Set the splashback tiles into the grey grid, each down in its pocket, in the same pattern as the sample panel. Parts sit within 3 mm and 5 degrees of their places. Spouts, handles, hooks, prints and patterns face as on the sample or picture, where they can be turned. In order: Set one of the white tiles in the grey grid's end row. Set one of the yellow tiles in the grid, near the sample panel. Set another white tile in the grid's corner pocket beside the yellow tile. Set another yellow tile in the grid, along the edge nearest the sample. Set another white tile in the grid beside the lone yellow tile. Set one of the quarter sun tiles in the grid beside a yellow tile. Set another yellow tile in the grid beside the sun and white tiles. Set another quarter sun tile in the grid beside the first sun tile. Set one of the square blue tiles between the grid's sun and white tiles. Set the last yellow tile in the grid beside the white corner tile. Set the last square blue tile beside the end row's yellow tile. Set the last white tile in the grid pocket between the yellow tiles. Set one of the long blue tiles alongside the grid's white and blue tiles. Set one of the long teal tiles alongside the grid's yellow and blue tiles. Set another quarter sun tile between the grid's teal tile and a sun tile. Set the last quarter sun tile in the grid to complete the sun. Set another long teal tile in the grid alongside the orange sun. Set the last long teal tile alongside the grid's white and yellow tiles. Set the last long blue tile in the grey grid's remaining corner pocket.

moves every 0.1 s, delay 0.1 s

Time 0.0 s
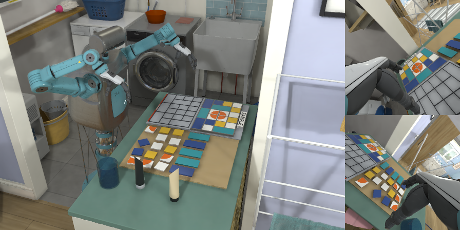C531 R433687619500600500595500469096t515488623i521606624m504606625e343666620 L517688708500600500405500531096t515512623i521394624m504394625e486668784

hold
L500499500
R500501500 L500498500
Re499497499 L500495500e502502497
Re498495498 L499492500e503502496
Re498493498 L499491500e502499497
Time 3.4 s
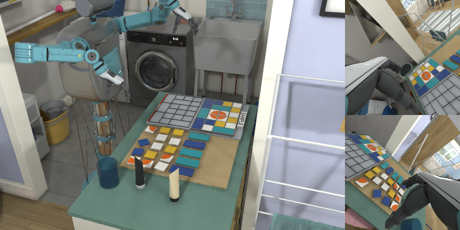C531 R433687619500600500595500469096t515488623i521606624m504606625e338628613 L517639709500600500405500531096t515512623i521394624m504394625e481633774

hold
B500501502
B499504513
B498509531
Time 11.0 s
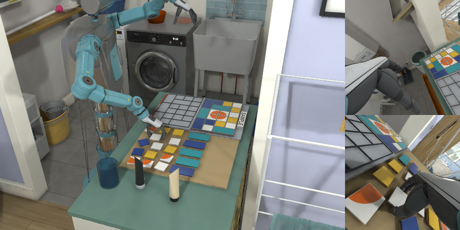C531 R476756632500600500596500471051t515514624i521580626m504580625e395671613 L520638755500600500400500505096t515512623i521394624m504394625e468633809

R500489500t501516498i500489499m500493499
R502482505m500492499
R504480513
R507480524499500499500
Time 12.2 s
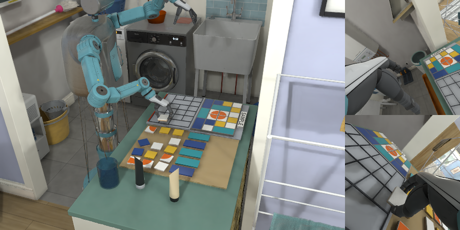C531 R487745665507600494594492468049t515515624i521579625m504579625e410690624 L520639755500600500400500505096t515512623i521394624m504394625e468633809

R501506507
R500506501
R500505500
R500503500
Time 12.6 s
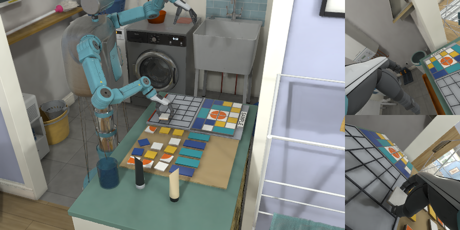C531 R488747671508599493594490468049t515515624i521579625m504579625e412694628 L520638755500600500400500505096t515512623i521394624m504394625e468633809

hold
hold
hold
R500504500
R500509500500499500500
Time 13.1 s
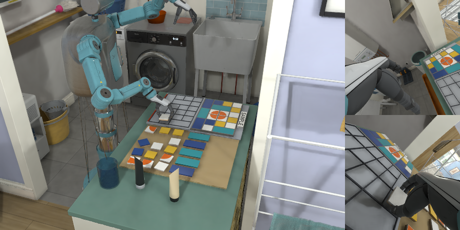C531 R488748671508599493594490468049t515515624i521579625m504579625e412694628 L520639755500600500400500505096t515512623i521394624m504394625e468633809

R500510500
R500508501
R499505501502500499500
R498502501504500498500
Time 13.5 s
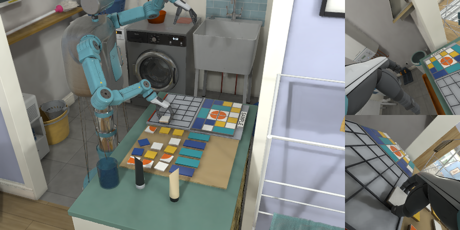C531 R488751671508599493595490469049t515515624i521579625m504579625e412695628 L520639755500600500400500505096t515512623i521394624m504394625e468633809

hold
hold
R500500500
hold
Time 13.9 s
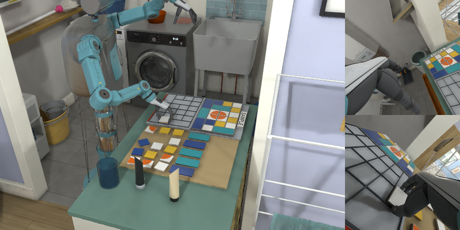C531 R488752671510599496594490468049t515515624i521579625m504579625e410695628 L520638755500600500400500505096t515512623i521394624m504394625e468633809

hold
R500500500t500508499i500495499m500497499
R501500500501500501500t499500500i500499500m500499500
Rt500499500i500501500m500501500
R501500500500500501500t500499500i500502500m500502500
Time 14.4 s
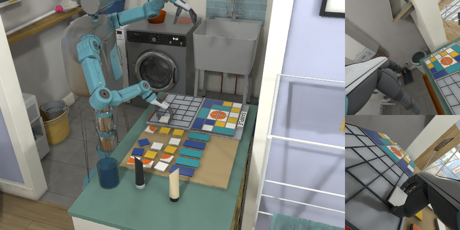C531 R488752671509600497594491468051t515514624i521579625m504580625e410695628 L520639755500600500400500505096t515512623i521394624m504394625e468633809

R500499500t501499500i500503500m500503500
R500497500500500501500t500498500i500503500m500503500
R500491500t500493500i500505500m500505500
R500486499t500495500m500503500
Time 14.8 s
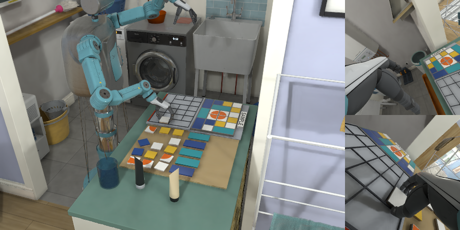C531 R488751671508600497595492468056t515512624i522583625m504583625e411694628 L520639755500600500400500505096t515512623i521394624m504394625e468633809

R500488493500499501500i500502500m500502500
R500493485501499502500e497484489
R501497474501498502500
R502499465501498503500
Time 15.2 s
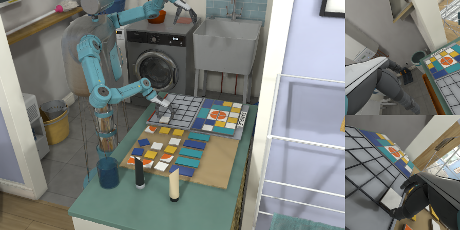C531 R488747667506600498595494469063t515508624i522586625m504585625e410691625 L520638755500600500400500505096t515512623i521394624m504394625e468633809

R502500461501498504500
R502501463501498503500
R501505471501498503500
R500510481
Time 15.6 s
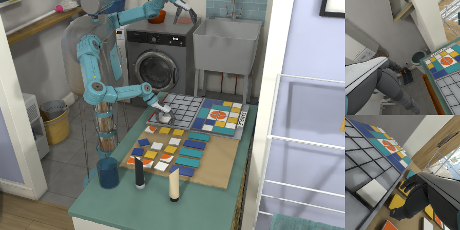C531 R488747652502600499596498472063t515508624i522586625m504585625e406682619 L520639755500600500400500505096t515512623i521394624m504394625e468633809

R500511491
R500510497
R500506500
R500504500
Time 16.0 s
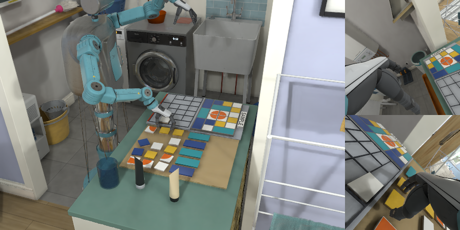C531 R488751649500600500596500473063t515508624i522586625m504585625e405681618 L520639755500600500400500505096t515512623i521394624m504394625e468633809

hold
hold
hold
R500506500500499500500
R500512500
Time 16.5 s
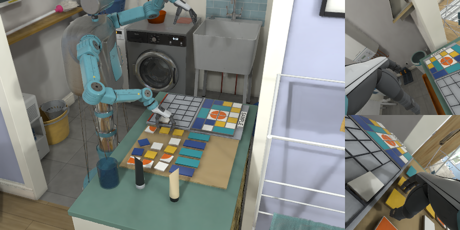C531 R488752649500600500596500473063t515508624i522586625m504585625e405682619 L520638755500600500400500505096t515512623i521394624m504394625e468633809

R500512500
R500507500
hold
hold
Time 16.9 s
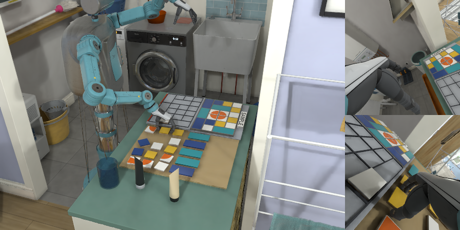C531 R488756649500600500596500474063t515508624i522586625m504585625e405684620 L520639755500600500400500505096t515512623i521394624m504394625e468633809

hold
Rt500506500i500494500m500494500
Rt500511500i500489500m500489500
Rt500503500i500498500m500499500
Rt500507500i499497500m500499500
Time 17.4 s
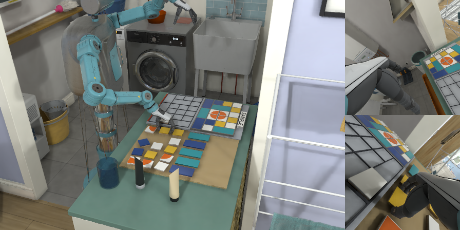C531 R488756649500600500596500474053t515513625i522580625m504580625e405684620 L520639755500600500400500505096t515512623i521394624m504394625e468633809

Rt501513498i499494499m500498499
Rt501515498i499491499m500496499
R500497500i500491499m500496499
R500490500t501515498i500488499m500493499
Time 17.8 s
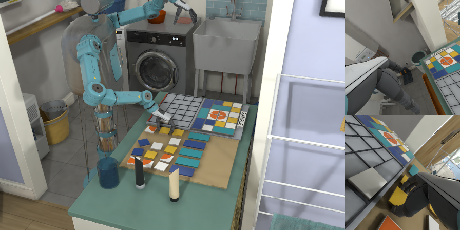C531 R488756649500600500596500474049t515516624i521580625m504580625e405684620 L520639755500600500400500505096t515512623i521394624m504394625e468633809

R503483504
R507480511
R515480523500501499500
R522483534499501499500
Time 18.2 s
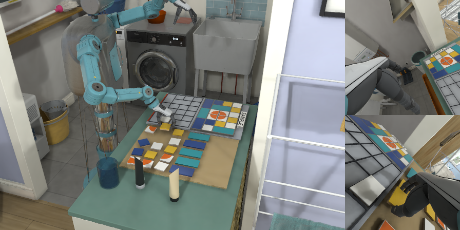C531 R490750652500600500596500474049t515516625i521579626m504579625e406682619 L520638755500600500400500505096t515512623i521394624m504394625e468633809

R529488544499501498500e535522525
R533494551498501498500e541525534
R535499554498502498500e543524542
R535500555
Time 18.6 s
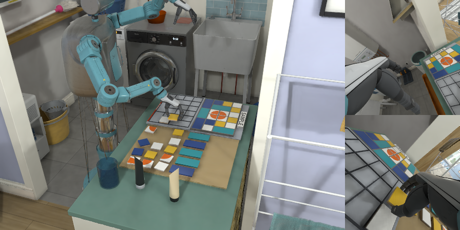C531 R503746670503600498596497472049t515516625i521579626m504579625e419691629 L520639755500600500400500505096t515512623i521394624m504394625e468634809

R535500555499501498500
R535500555498501498500
R536499555498501498500t500516497
R536499555499501498500
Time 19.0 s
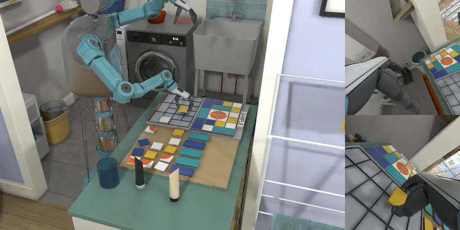C531 R516746689504600496595495470049t515516625i521579626m504579625e436698649 L520639755500600500400500505096t515512623i521394624m504394625e468633809

R533500552499501498500e529494556
R529500547499501498500e525490552
R524499537499501498500e518489544
R517499526499501498500
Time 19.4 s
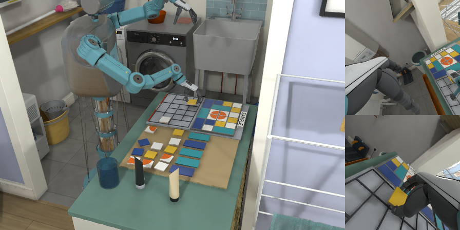C531 R532746713506600493595492469049t515515624i521579626m504579625e449696672 L520639755500600500400500505096t515512623i521394624m504394625e468633809

R510501514
R504504506
R501506500
R500505500
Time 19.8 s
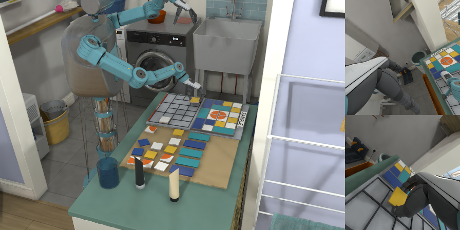C531 R536746718507599492594491468049t515515624i521579626m504579625e452693683 L520638755500600500400500505096t515512623i521394624m504394625e468633809

hold
R499501500
hold
hold
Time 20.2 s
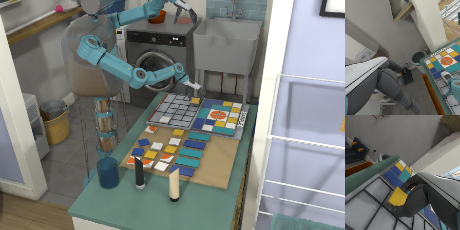C531 R536747718508599493594490468049t515515624i521579626m504579625e452694683 L520639755500600500400500505096t515512623i521394624m504394625e468633809

hold
R500504500
R500507500500500499500
R500508500
R500507501
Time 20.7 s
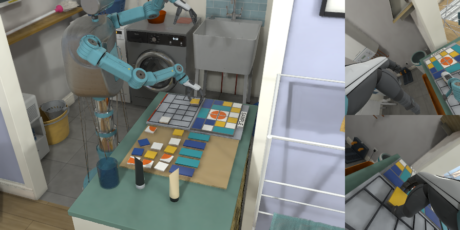C531 R536749718508599493594490468049t515515624i521579626m504579625e451695683 L520639755500600500400500505096t515512623i521394624m504394625e468633809

R499505501502500499500
R498502501504500499500
hold
hold
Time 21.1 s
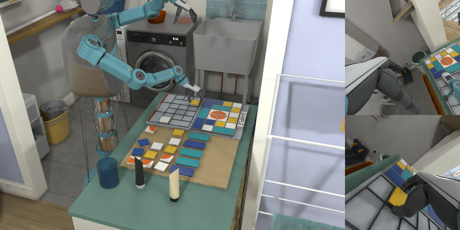C531 R535751718509599495594490468049t515515624i521579626m504579625e450696683 L520639755500600500400500505096t515512623i521394624m504394625e468633809

R500500500501500500500
hold
hold
R499500500499500498500
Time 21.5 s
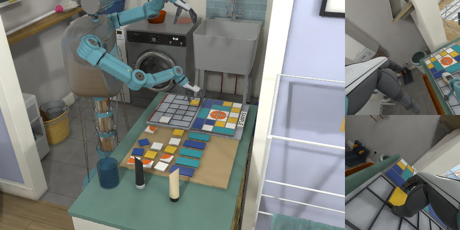C531 R535751718509600497594490468049t515516624i521579626m504579625e450696682 L520639755500600500400500505096t515512623i521394624m504394625e468633809

R498501501498500496500
R499500501499500497500
R499500501
hold
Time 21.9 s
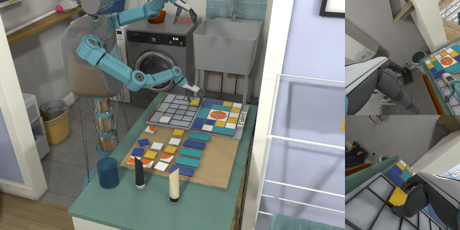C531 R535751718513599495594486468049t515516624i521579626m504579625e450697682 L520639755500600500400500505096t515512623i521394624m504394625e468633809

hold
hold
R501500499t501508499i500494499m500497499
Rt501500500i500499500m500499500
R501499499500500501500t500499500i500501500m500501500
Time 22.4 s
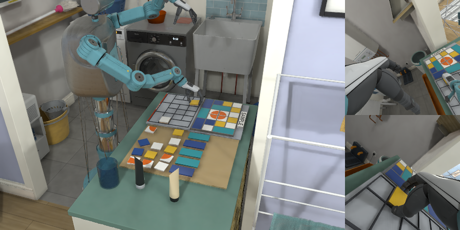C531 R535751718513599496594486468049t515515624i521579626m504579625e449697681 L520639755500600500400500505096t515512623i521394624m504394625e468633809

Rt500499500i500502500m500502500
R500499500t500499500i500503500m500503500
R500497500500500501500t500498500i500503500m500503500
R500491500t500494500i500505500m500505500
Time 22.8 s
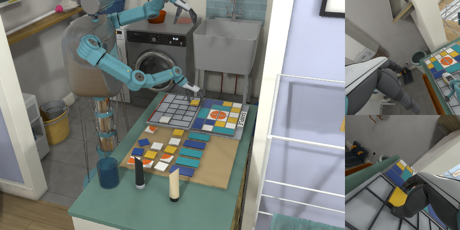C531 R535751718512599496594487468053t515513624i521581626m504581625e450697682 L520639755500600500400500505096t515512623i521394624m504394625e468633809

R500486499500501500500
R496489491501505500500m500502500
R491496481501511501500t500499500
R483500467501517502500
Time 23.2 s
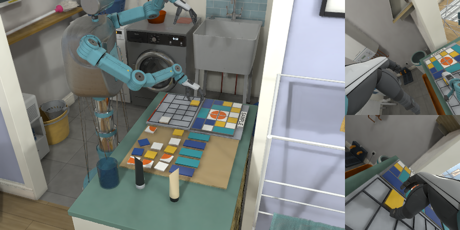C531 R535747718512599496593488467062t515508624i521586626m504586625e450696680 L520639755500600500400500505096t515512623i521394624m504394625e468633809

R478500456500522501500e490507474
R472501446500524502500
R470501440501524502500
R468501437502524502500
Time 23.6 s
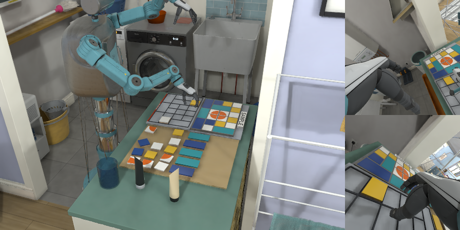C531 R526747700508599494580490440063t515508624i521586626m504586625e446699670 L520639755500600500400500505096t515512623i521394624m504394625e468634809

R468501436501524502500
R468500436501524502500e478502465
R468500437501524502500e478499466
R468501437501524501500e477498468
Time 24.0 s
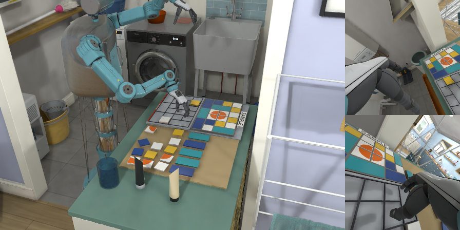C531 R512747674504600495555493417063t515508624i521586626m504586625e436702655 L520638755500600500400500505096t515512623i521394624m504394625e468633809

R468501437501524501500e476498470
R468500437502524501500e475496471
R468500437502524501500e476494473
R468501437501524501500e476492475
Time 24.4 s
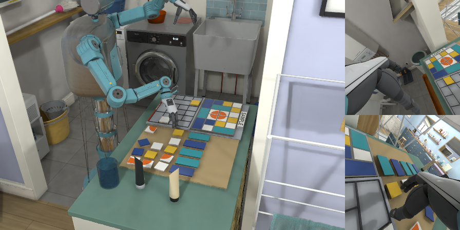C531 R498747648502600497524496403063t515508624i521586626m504586625e425701642 L520639755500600500400500505096t515512623i521394624m504394625e468634809

R469501438501524501500e477491477
R471500443502523501500
R475500451502521500500
R482505464501517500500
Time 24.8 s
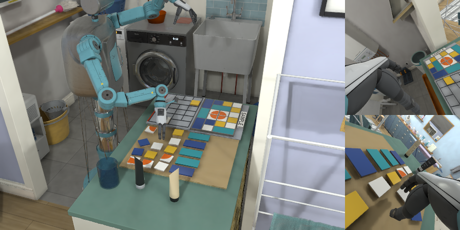C531 R485747623500600499490499401063t515508624i521586626m504586625e416698632 L520639755500600500400500505096t515512623i521394624m504394625e468634809

R488510476500512500500
R494511489500507500500
R498508497
R500506500
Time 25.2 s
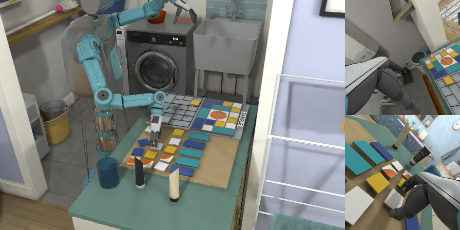C531 R479750613500600501472501404063t515508624i521586626m504586625e413697631 L520639755500600500400500505096t515512623i521394624m504394625e468633809

R500504500
R500502500
hold
hold
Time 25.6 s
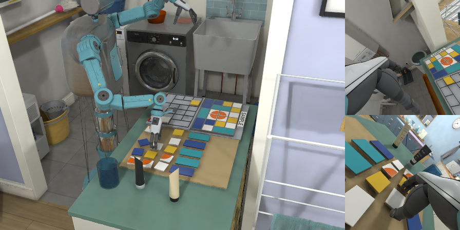C531 R479752612500600500471501404063t515508624i521586626m504586625e413698631 L520638755500600500400500505096t515512623i521394624m504394625e468633809

R500507500
R500512500
R500512500
R500507500
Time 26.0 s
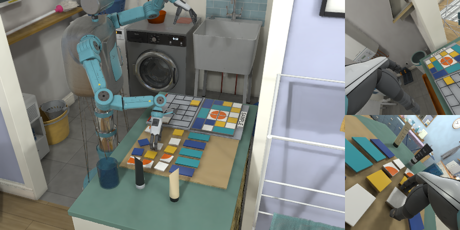C531 R479755612500600500471501404063t515508624i521586626m504586625e413699632 L520638755500600500400500505096t515512623i521394624m504394625e468633809

hold
hold
hold
Rt500506500i500495500m500494500
Rt500512500i500490500m500489500
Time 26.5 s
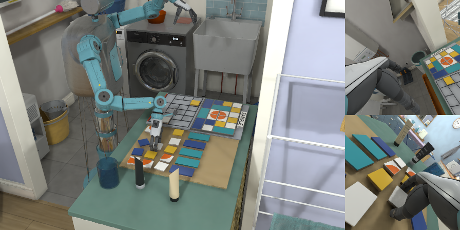C531 R479756612500600500471500404063t515508624i521586626m504586625e413699632 L520639755500600500400500505096t515512623i521394624m504394625e468633809

Ri500489500m500489500
Rt500503500i500499500m500499500
Rt501509499i500498499m500500499
Rt501515498i500494499m501498499
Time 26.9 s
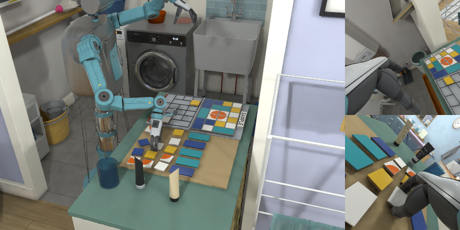C531 R479756612500600500471500404050t515513625i521579626m504578626e413699632 L520639755500600500400500505096t515512623i521394624m504394625e468633809

R500496500t501515498i499492499m501495499
R500489500t501516498i499489499m500492499
R503483505500497500500
R507480513499493501500
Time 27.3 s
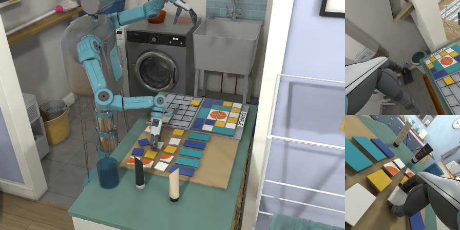C531 R479754612500600500471500404049t515516624i521579625m504579625e413699632 L520639755500600500400500505096t515512623i521394624m504394625e468633809

R513481526499487501500
R519483539499482501500e512499505
R525489551499480501500e518502511
R529495558499479500500
